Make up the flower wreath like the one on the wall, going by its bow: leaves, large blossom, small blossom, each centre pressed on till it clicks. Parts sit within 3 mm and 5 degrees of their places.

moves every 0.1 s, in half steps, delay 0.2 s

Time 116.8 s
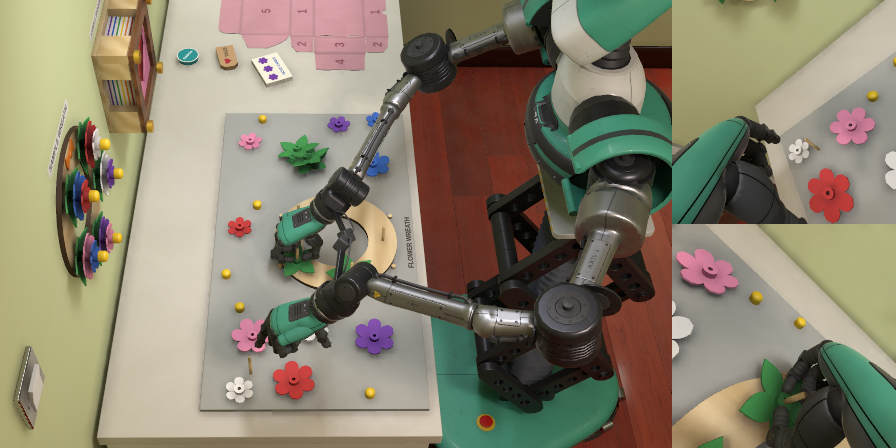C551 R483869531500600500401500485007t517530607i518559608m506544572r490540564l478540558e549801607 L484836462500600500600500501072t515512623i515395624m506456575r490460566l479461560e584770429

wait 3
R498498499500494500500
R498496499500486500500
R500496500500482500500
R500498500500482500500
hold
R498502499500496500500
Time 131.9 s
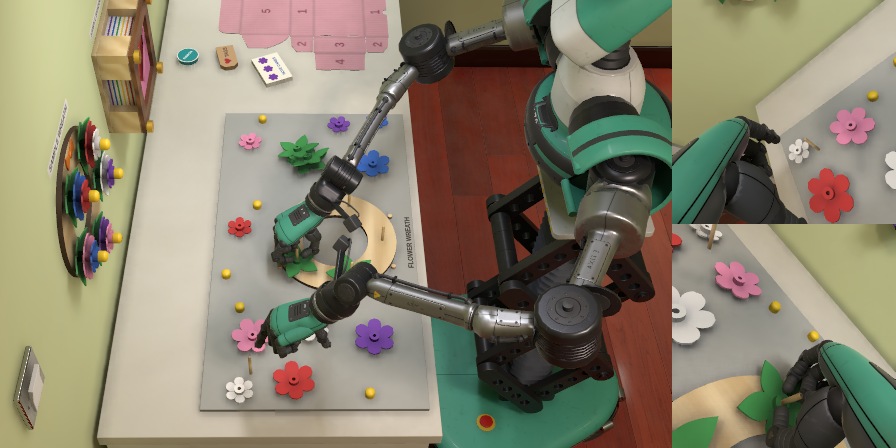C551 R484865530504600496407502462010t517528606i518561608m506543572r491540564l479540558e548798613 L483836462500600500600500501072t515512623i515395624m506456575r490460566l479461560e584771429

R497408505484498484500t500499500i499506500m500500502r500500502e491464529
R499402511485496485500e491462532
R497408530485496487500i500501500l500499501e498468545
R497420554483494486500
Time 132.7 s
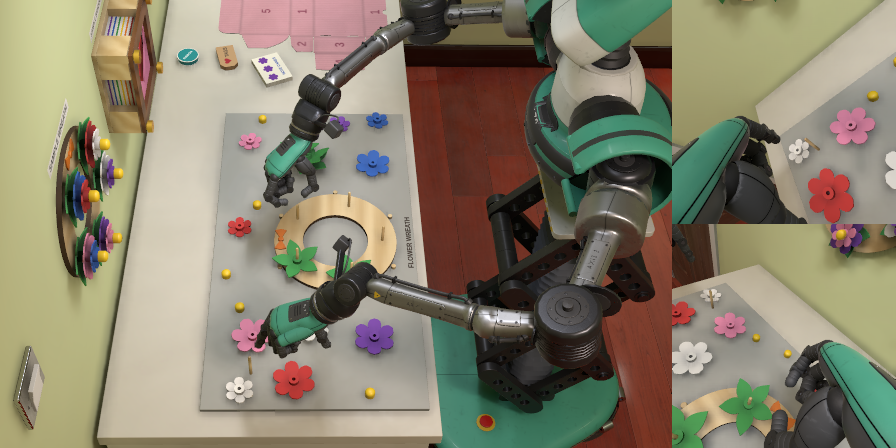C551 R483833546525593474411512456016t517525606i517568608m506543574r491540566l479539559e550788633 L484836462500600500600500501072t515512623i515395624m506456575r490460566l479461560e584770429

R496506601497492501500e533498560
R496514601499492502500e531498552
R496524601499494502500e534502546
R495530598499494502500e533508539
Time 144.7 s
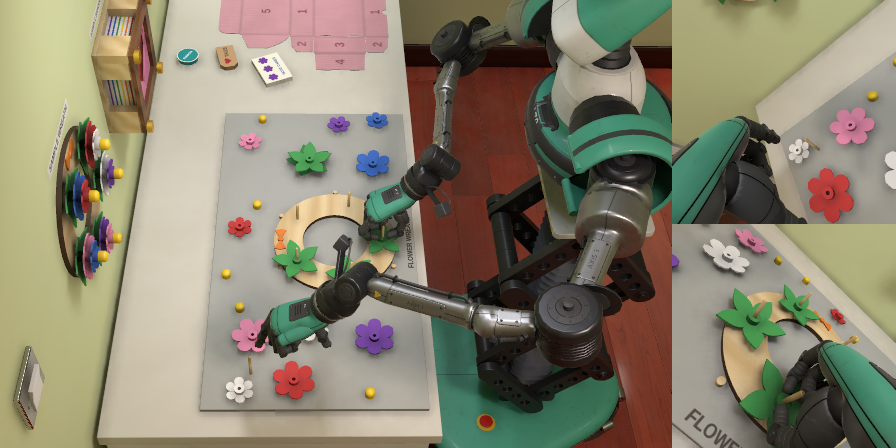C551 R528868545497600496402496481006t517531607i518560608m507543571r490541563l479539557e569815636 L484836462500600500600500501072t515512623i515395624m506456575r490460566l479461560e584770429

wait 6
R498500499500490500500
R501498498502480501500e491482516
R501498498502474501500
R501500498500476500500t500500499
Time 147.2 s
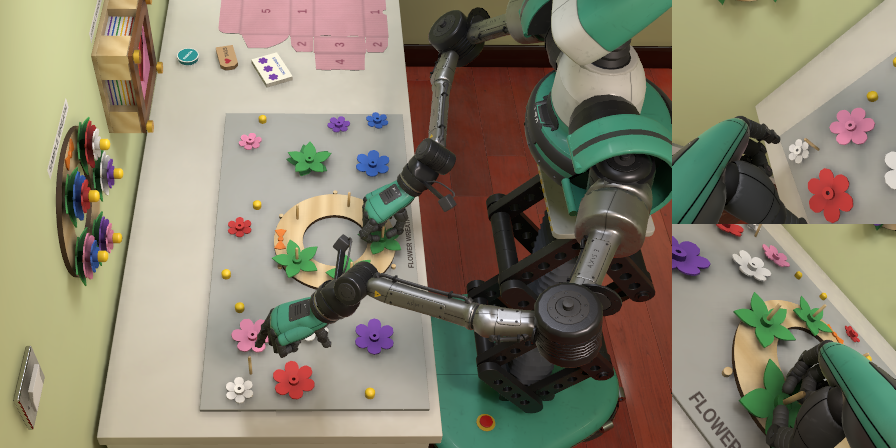C551 R528869545497600496408496462006t518530607i518559608m507543572r490541564l478539558e567810640 L484836462500600500600500501072t515512623i515395624m506456575r490460566l479461560e584770429

Rm500500497r500500497
Ri501497498l501501498
hold
hold
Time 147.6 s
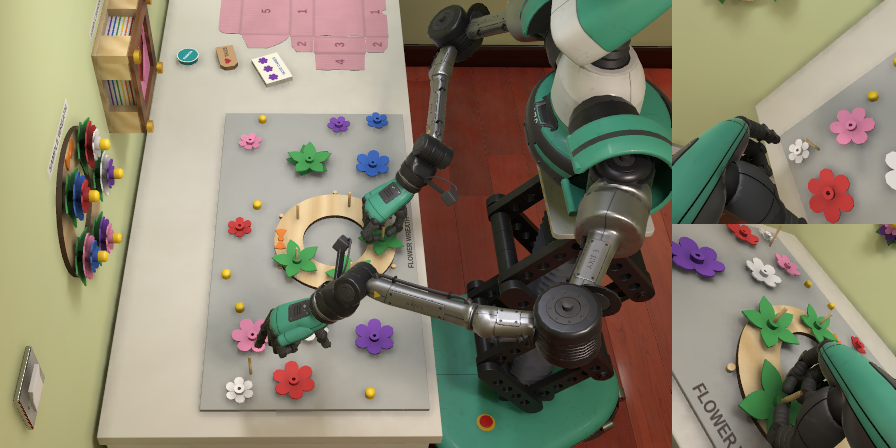C551 R529867545497600497412496453005t518532607i518560609m507543570r490541562l478539556e567809642 L484836462500600500600500501072t515512623i515395624m506456575r490460566l479461560e584770429

hold
hold
hold
hold
hold
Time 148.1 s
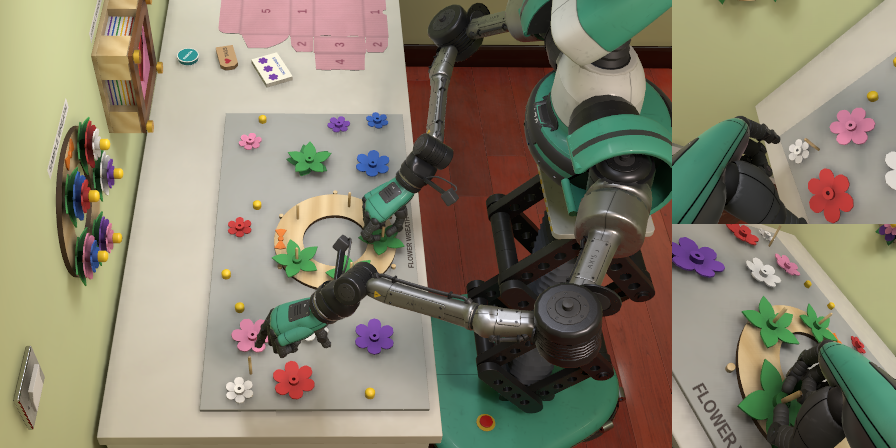C551 R529867545497600497412496453005t518532607i518560608m507543569r490541561l479540555e567809642 L484836462500600500600500501072t515512623i515395624m506456575r490460566l479461560e584770429

R501500498500502500500
R501502498500506500500m500501499
R500504500500508500500t500501499m500501500
R502504501500510500500i500498499l500500501
R502504501500510500500m500500501r500500501
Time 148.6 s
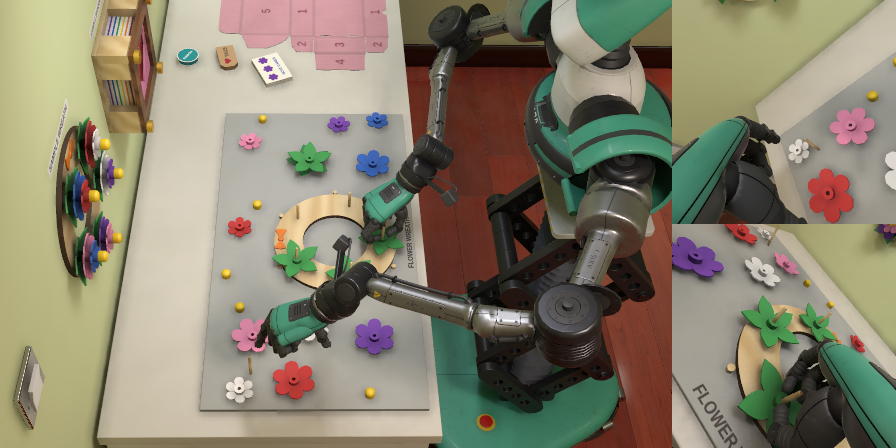C551 R529868545497600496410496456005t518532607i518560608m507544568r490541561l479540555e567810641 L484836462500600500600500501072t515512623i515395624m506456575r490460566l479461560e584770429

R502504501500510500500t499500499m500499502l500499501
Rr500500502l500499501
R500504500500504500500m500500502
Rl500500501
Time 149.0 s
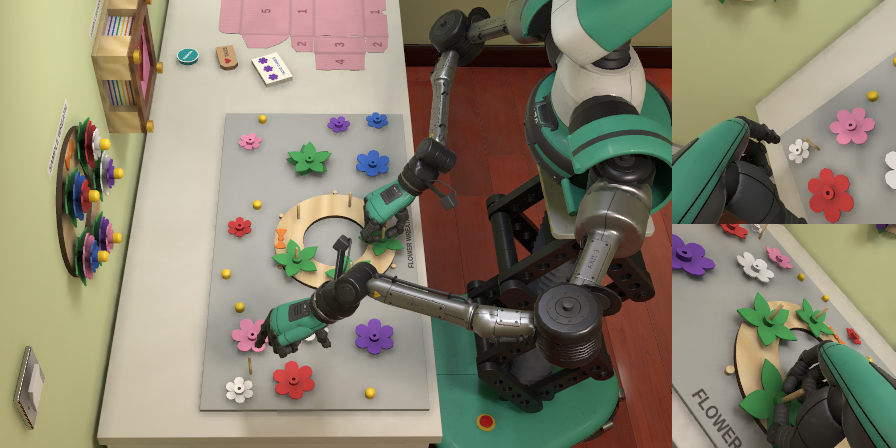C551 R529868545497600496407496462006t518532606i518560608m507543570r490541562l479540556e568811640 L484836462500600500600500501072t515512623i515395624m506456575r490460566l479461560e584770429

R500502500
Rm500500501r500500501
hold
Rl501500501
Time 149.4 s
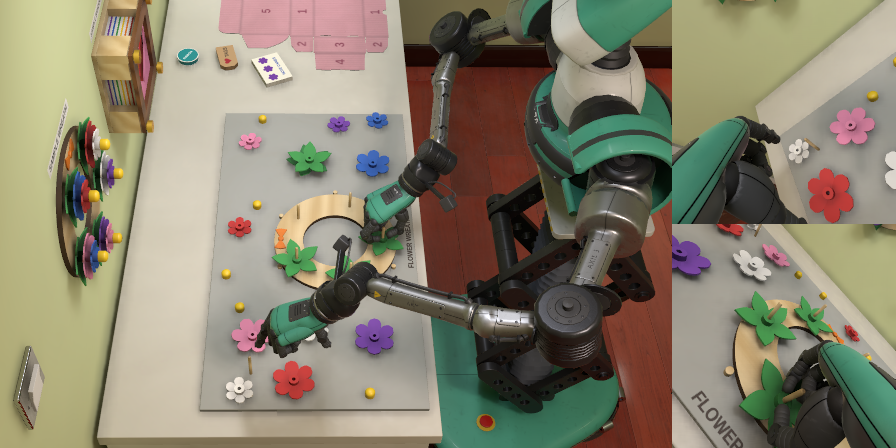C551 R529869545497600496407496463006t517531606i518560608m507543572r490541564l479540558e568812640 L484836462500600500600500501072t515512623i515395624m506456575r490460566l479461560e584770429

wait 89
R500502500i500499499
Ri500499500
Rt500499500i500501500
R500498500t500498500i500502500
R500480500501500498500t500497501i500503500
R500458500t500497500i500503500
R501434498503500499500t500495500i499507500e479478500
R497424505503502499500t500497500m500500502r500500501l500500501e476472502
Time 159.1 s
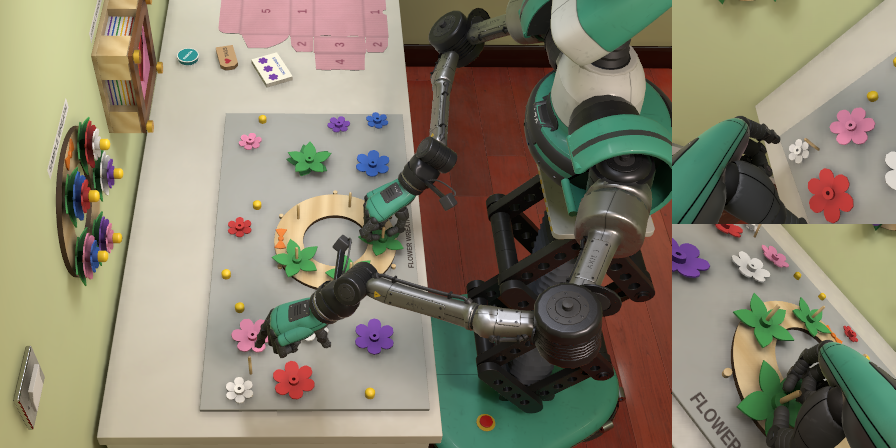C551 R529865545498600497407497463010t517529606i518563608m507544572r490541564l479540558e567811640 L484836462500600500600500501072t515512623i515395624m506456575r490460566l479461560e584770429

R475446536504508497500i499504500r500500502
R452480569502516497500
R439500588502522497500l500500501
R438510591501526498500m500500501
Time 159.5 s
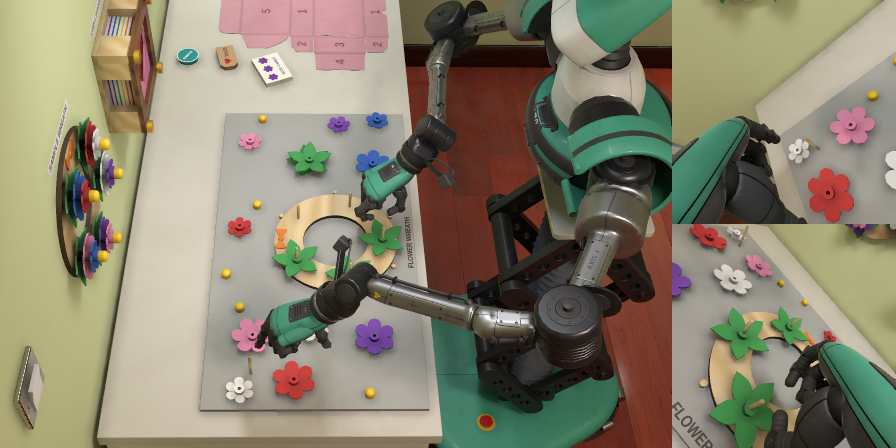C551 R524854552499600499405499469016t517526606i517568608m507544573r490541565l479540559e566805645 L484836462500600500600500501072t515512623i515395624m506456575r490460566l479461560e584771428

R439514589501526498500e520478539
R439514589502526501500e517478535
R437514588502526501500e516480529
R439518589500526500500
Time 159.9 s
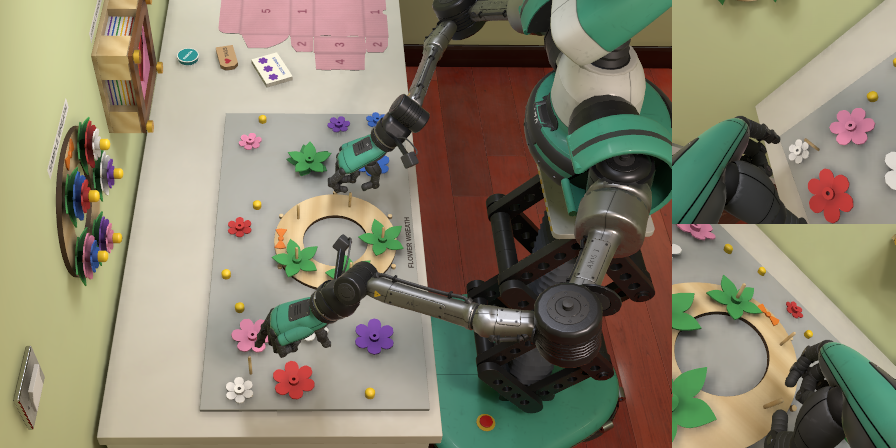C551 R511856572500600500401500488016t517526606i517568608m507543574r490541566l479540559e570800653 L484836462500600500600500501072t515512623i515395624m506456575r490460566l479461560e584770429

R439518589500526500500
R442520587500526500500
R448518576499524502500
R458516563499520502500
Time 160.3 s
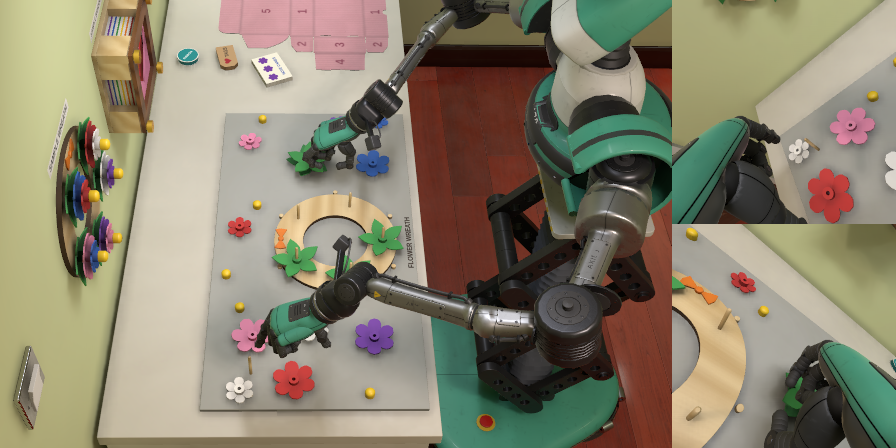C551 R498861591500600500400500507016t517526606i517568608m507543574r490541566l479540559e573798657 L484836462500600500600500501072t515512623i515395624m506456575r490460566l479461560e584770429

R466516548502514501500
R477514533502510501500
R491508516
R497502505500502500500
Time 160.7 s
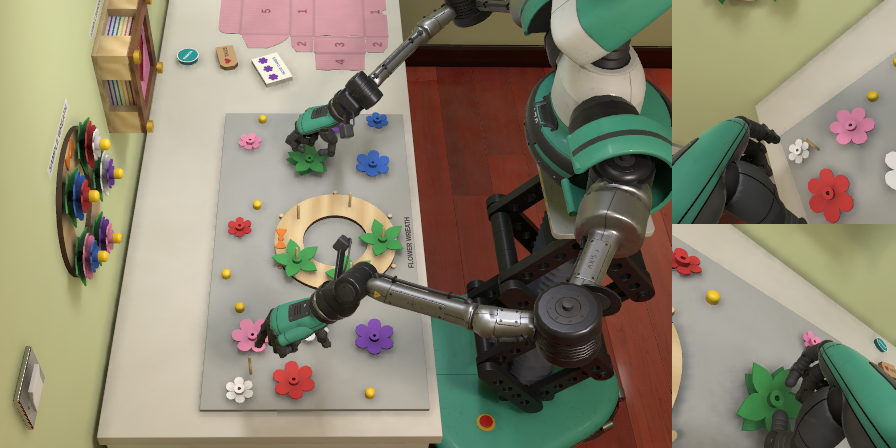C551 R490864602500600500402500519016t517526606i517568608m507543574r490541566l479540559e573798657 L484836462500600500600500501072t515512623i515395624m506456575r490460566l479461560e584770429

R500500500
hold
hold
hold
hold
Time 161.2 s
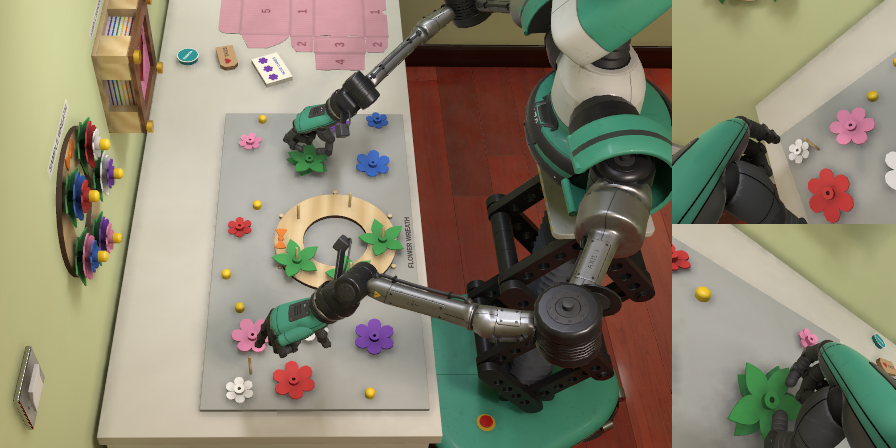C551 R490865602500600500402500519016t517526606i517568608m507543574r490541566l479540559e573798657 L484836462500600500600500501072t515512623i515395624m506456575r490460566l479461560e584770429

R503500499
hold
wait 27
R497512494t501504500i501495500
R495524488t501505500e491506488
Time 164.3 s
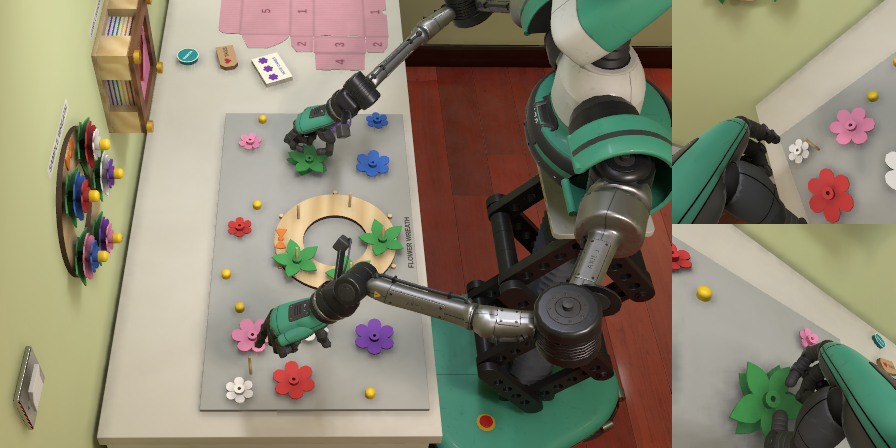C551 R490865602500600500402500519016t517526606i517568608m507543574r490541566l479540559e574798657 L484836462500600500600500501072t515512623i515395624m506456575r490460566l479461560e584770429

R498522492i500495500
R498510499i500495500
Ri501495500
Rt500501500i501495500
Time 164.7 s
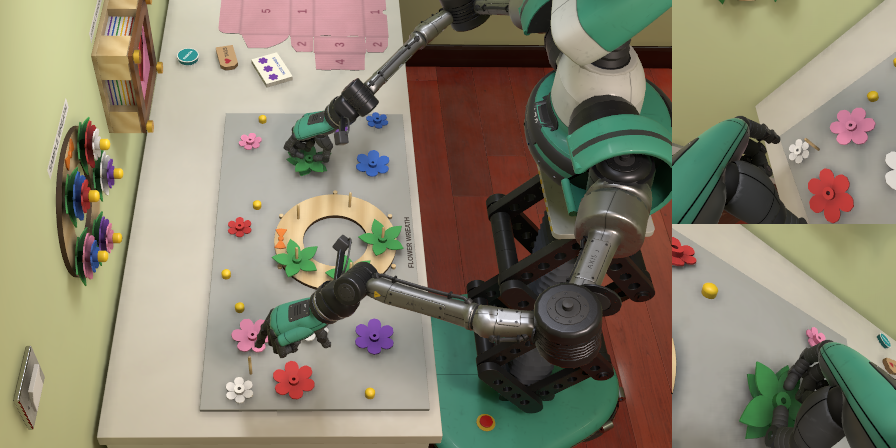C551 R489869601500600500402500519008t518530606i518563608m507543574r490541566l479540559e572799655 L484836462500600500600500501072t515512623i515395624m506456575r490460566l479461560e584770429

Rt499499500i500499500
Rt500500499i500499499m500500498r500500499l500500499
Rm500500497r500500498l500500498
Rt500503499i500498499r500500497
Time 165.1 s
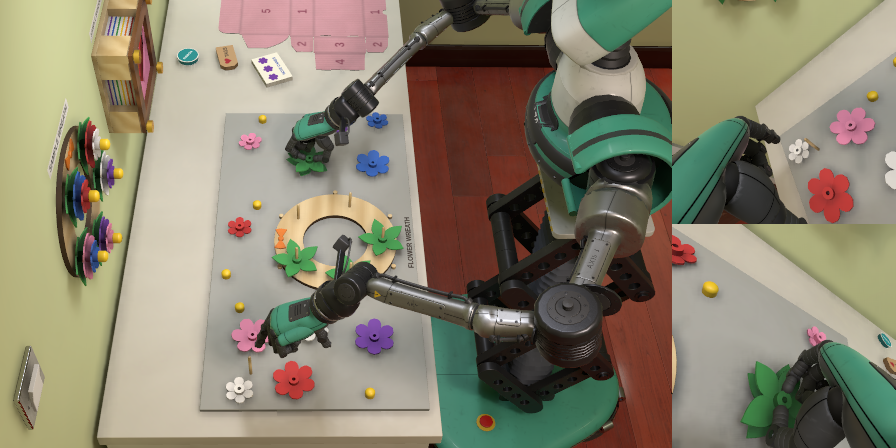C551 R489869601500600500402500519008t518530606i518560608m507544574r490541566l479540559e572799655 L484836462500600500600500501072t515512623i515395624m506456575r490460566l479461560e584770429

Rm500500498l500500498
Rt500502500
hold
Rm500500499
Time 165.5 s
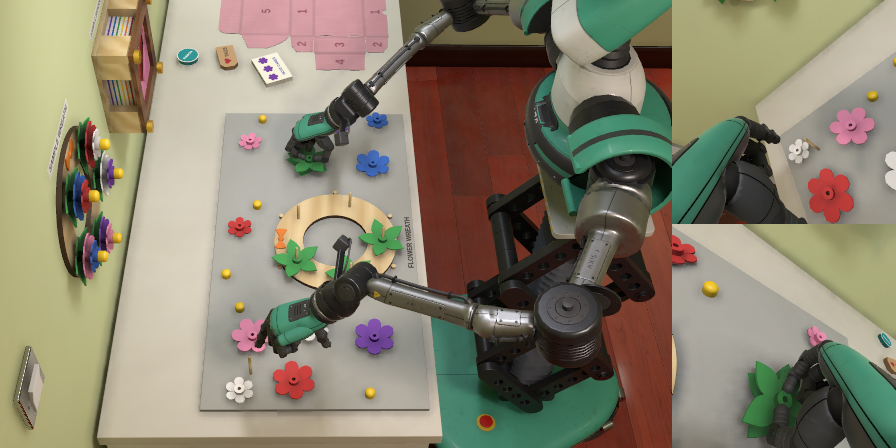C551 R489869601500600500402500519006t518531606i518560608m507544571r491541563l478540557e572799655 L484836462500600500600500501072t515512623i515395624m506456575r490460566l479461560e584770429

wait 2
R501490498
R500478496500498500500
R499464486500494500500
R496456470500492500500
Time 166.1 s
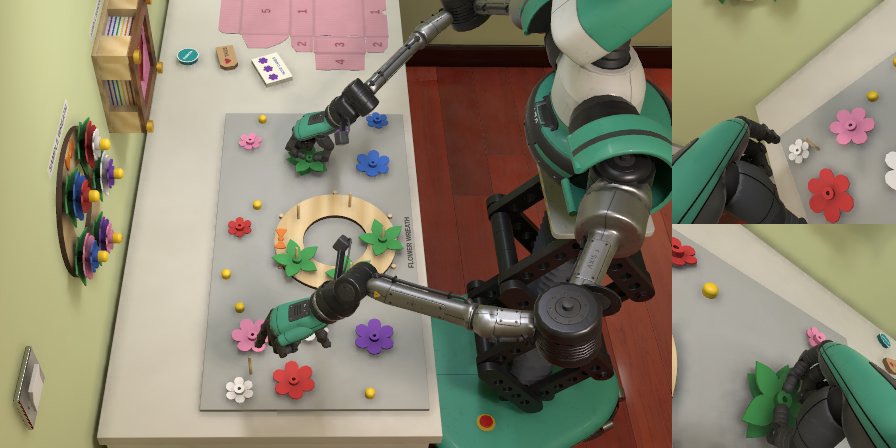C551 R489867600500600500402500519006t518531606i518560608m507544570r491541563l478540557e572799656 L484836462500600500600500501072t515512623i515395624m506456575r490460566l479461560e584770429

R494450449500488500500
R492452432500484500500
R490458416500482500500
R489464409500480500500e456498455
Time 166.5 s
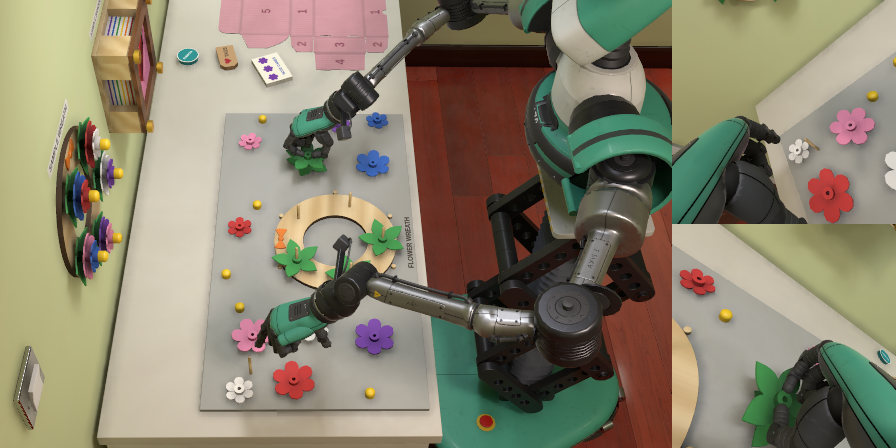C551 R488857591500600500401500510006t518532606i518560608m507544570r491541563l478540557e568798653 L484836462500600500600500501072t515512623i515395624m506456575r490460566l479461560e584770429

R489474405500480500500e456498448
R489484405500482500500
R490498416500484500500
R492514432500486500500
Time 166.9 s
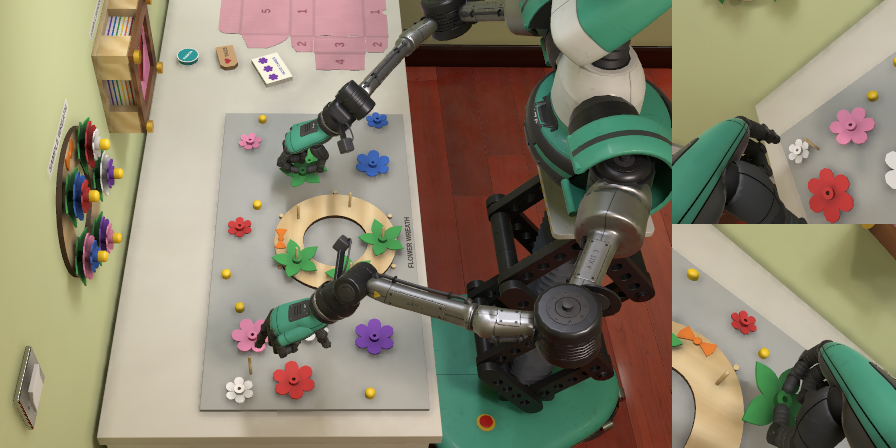C551 R485851571500600500400500496006t518532606i518560608m507544570r491541563l478540557e559798642 L484836462500600500600500501072t515512623i515395624m506456575r490460566l479461560e584770429

R495524456497488501500
R497526477497492501500
R499518493
hold
